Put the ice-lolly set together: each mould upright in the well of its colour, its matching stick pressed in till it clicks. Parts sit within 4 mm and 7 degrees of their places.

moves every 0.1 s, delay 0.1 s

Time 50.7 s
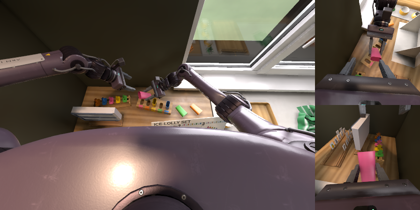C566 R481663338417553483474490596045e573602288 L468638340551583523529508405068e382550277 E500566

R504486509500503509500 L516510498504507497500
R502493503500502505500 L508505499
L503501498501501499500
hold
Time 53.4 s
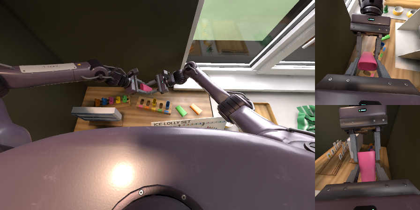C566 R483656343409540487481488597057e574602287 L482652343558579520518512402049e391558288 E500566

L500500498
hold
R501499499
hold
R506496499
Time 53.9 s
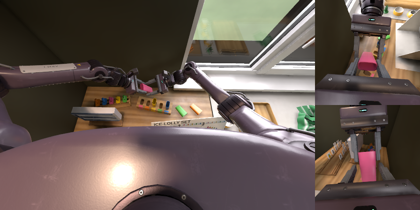C566 R484656343409540487481488597064e574602288 L482652343558579520518511402049e390558288 E500566

R515492500
R524490501499501498500 L500501498501501502500
R530490501495504494500 L499504498502502505500
R532494500493507490500 L497510498502504508500
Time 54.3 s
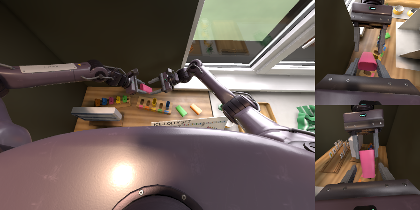C566 R491653344410542488482490598064e578601287 L482653343557580520517513402049e391558288 E500566

R531498498492508488500 L493519498501506512500
R531501497492509487500e523496492 L491525499500507515500
R533503496492510487500e527492492 L490528499500507516500
R536504494493511487500e526491490 L490527500499507516500
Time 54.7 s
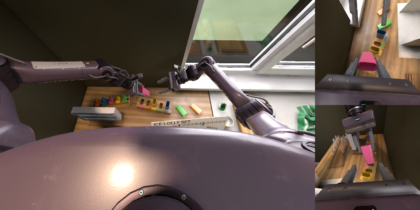C566 R505653344418557494495504600064e589600282 L479661343543589517505516401049e396558293 E500566

R538503494494511487500 L491526500498508516500
R539504493494511487500 L491524500497508515500
R540505493495512487500 L491523500496507515500e536503520
R541506493495512486500 L493520501496507515500
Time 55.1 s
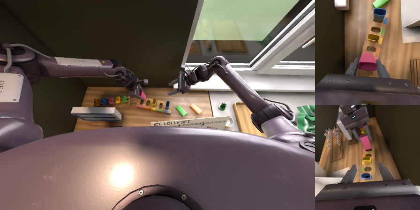C566 R521655342430572501514513598064e600597276 L474673343523597509490512401049e407560301 E500566

R543506492496512487500 L494517501495507515500
R544505492496513487500 L495514500495506512500
R545506491496513487500 L497510499497504509500
R545505491497513487500 L497506498498502506500
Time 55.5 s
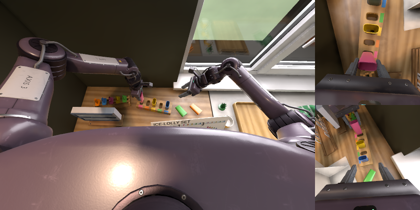C566 R540658339447585508536514592064e609593268 L472681344503600501480502402049e422562308 E500566

R545505490497514488500 L498502498499501502500
R544505491497514488500 L499500499
R543504492498514488500
R540504492498514488500
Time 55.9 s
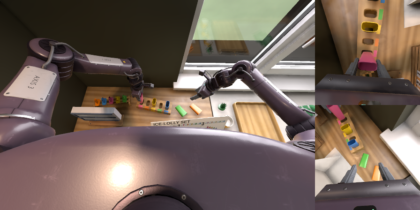C566 R560660336466593513557509582064e616587262 L471682344500600500478500402049e426563309 E500566

R537503492498514489500
R528502493498513491500
R517500496499510493500
R507500497499506495500
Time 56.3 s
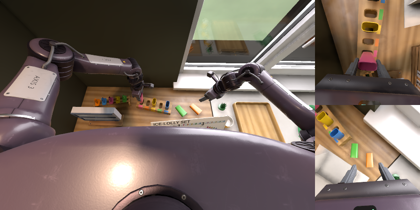C566 R575662333483597516573502568064e621583257 L471682344500600500478500402049e426563309 E500566

hold
R499499499
hold
hold
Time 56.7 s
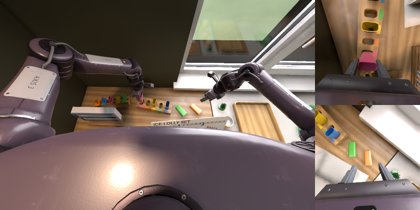C566 R576662333486598515575500566064e621583257 L471682344500600500478500402049e426563309 E500566

hold
hold
R497499498 L498499499
hold
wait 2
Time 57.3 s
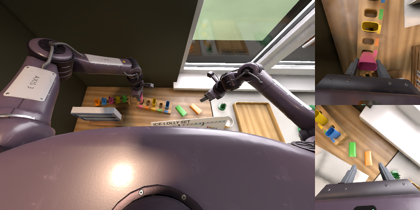C566 R576662332486598515575500566064e621583257 L471682344500600500478500402049e426563309 E500566

L498503499
L498507499501500500500
L499508499
L499507498
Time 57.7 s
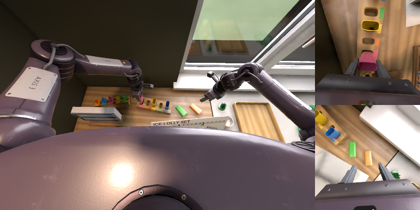C566 R576662332486598515575500566064e621583257 L471684344500600500478500402049e427564309 E500566

L498506498
L499507499
L499510499
L499513499
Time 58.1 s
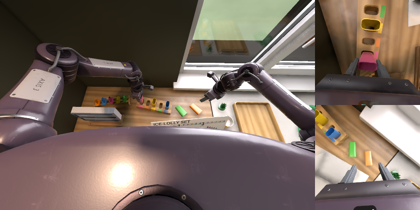C566 R576662332486598515575500566064e621583257 L471687344500600500478500402049e428566309 E500566

L499514499
L499513499
L499510498
L499505499
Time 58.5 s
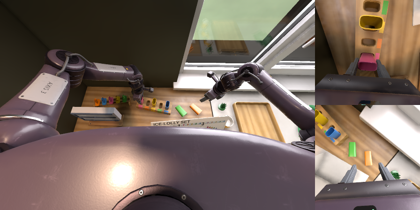C566 R576662332486598515575500566064e621583257 L471694344500600500478500402049e430571308 E500566

L499502499
hold
hold
R498499500500500501503 L499499499500500500519
R497502502499500502500 L499498499
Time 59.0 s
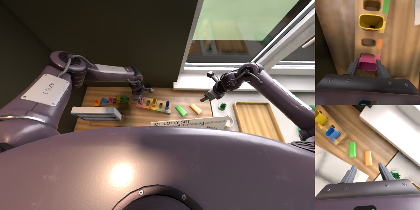C566 R576662332486598515575500566064e621583258 L471695344500600500478500402049e431572308 E500566

R496519504498500501500
R495538504496500499500 L499497499
R497548501494500496500 L499489499
R499550499493500493500 L499478499
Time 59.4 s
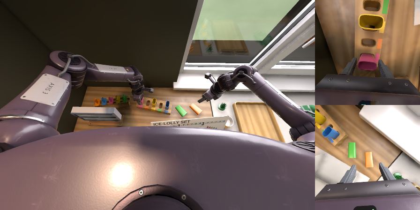C566 R575671334485598512575504566067e617588261 L471694344500600500478500402069e431572308 E500566

R501549496493500491500 L499464498500498500500e490475505
R502546494493500490500 L500454497500497501500
R503535494495500491500 L500449497500497501500
R502523495497500494500 L500451498
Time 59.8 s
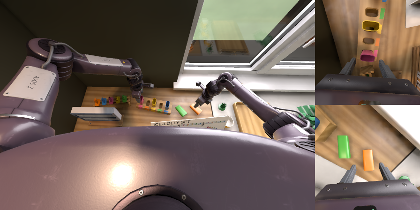C566 R575692333497600500576502565067e606596268 L471680344500600501480501402068e425561309 E500566

R501511498 L499461499499502500500
R500503499500500499500 L498473500499504499500
L499486500
L499496500
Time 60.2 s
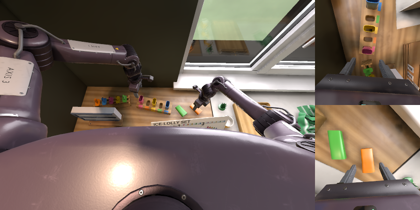C566 R576699333502600497576500566067e602599271 L471663344500600500479500402068e420551308 E500566

hold
hold
R500508498
R500517498
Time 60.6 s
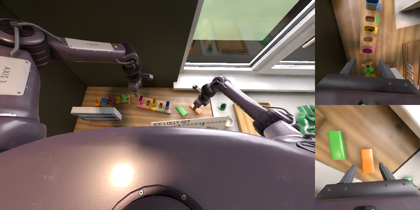C566 R576699333502600497576500566067e602599271 L471662344500600500478500402068e419551308 E500566

R500522497
R500522498500500500460
R499518498500500500460
R499512499500500500460
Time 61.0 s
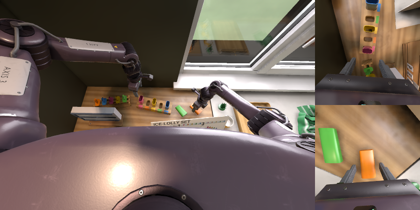C566 R576708332502600497576500565067e598601272 L471662344500600500478500402068e419551308 E500566

R500506499500500499460
R499501499500500500460
R499499499501500500490
R500499499501500500490
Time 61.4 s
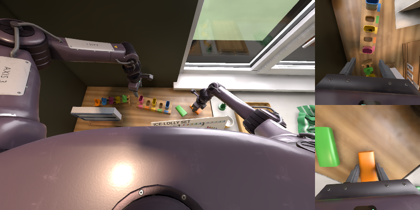C566 R576712332503600497576500566045e595602273 L471662344500600500478500402068e420551308 E500566

R500500499500500500490
hold
hold
hold
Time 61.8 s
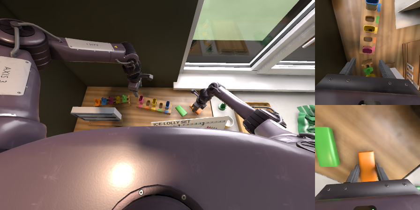C566 R576712332503600497576500566045e595602273 L471662344500600500478500402068e420551308 E500566

hold
R499492498500501501500 L500493499501500498500
R497484499500504502500 L501487500502501496500
R493482500500509504500 L501488500504501491500e481493493
R489484501499513507500 L502493500505502486500
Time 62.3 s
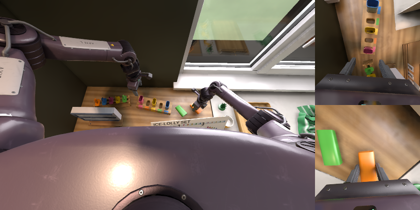C566 R575708332500600497578502562045e597602272 L471659344505600502477503403068e417550307 E500566

R483485502499516509500 L502495502506502484500
R479485503499516509500 L503497504507501484500
R477484504498516509500 L504497504508500484500
R476484505498516510500 L505497504508500483500
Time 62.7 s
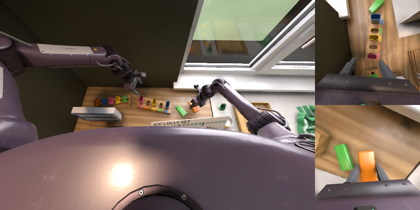C566 R567701334485599497591515539045e598602271 L474658346530594513479520404068e401552299 E500566

R474484506498516510500 L505496505509499484500
R472484506498516510500 L505497504509499485500
R471484507498515510500 L506497504510498485500
R470484508498515510500 L507497505511498485500
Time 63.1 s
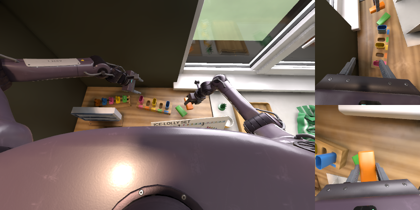C566 R557696337471596499594528518045e596604270 L476656348549584523485534407068e394555292 E500566

R469483509498516510500 L507497506511498486500
R469483509497516510500 L508497506512497486500
R469484509497515511500 L508497506513497487500
R468484509497515511500 L508498505512497489500
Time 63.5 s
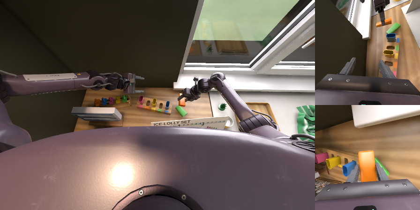C566 R543688342457590503590543495045e592607269 L479655351564567539498552414068e389562285 E500566

R467483510497515511500 L508499505510497492500
R467483511497515511500 L506501504507498495500e505510503
R467484511496514511500 L504500502504499497500
R467484512496514511500
